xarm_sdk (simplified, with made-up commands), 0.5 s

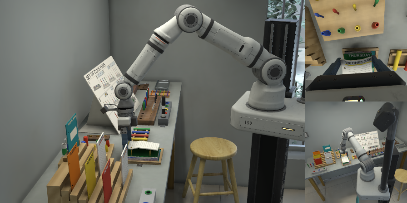R 415 -470 839, 8 9 -99, -92 -37 -11, 94. Base. Camera 1723 303 1531, -85 -43 -32, -45 89 0
arm.set_servo_cartesian([414.8, -470.4, 838.5, -173.8, 2.8, -68.1])
arm.set_gripper_position(729)
base.move(0.0, 0.0, 0.0)

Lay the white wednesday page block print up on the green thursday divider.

arm.set_servo_cartesian([414.3, -470.1, 833.3, -174.0, 0.8, -69.0])
arm.set_gripper_position(724)
base.move(0.2, 0.0, 0.0)
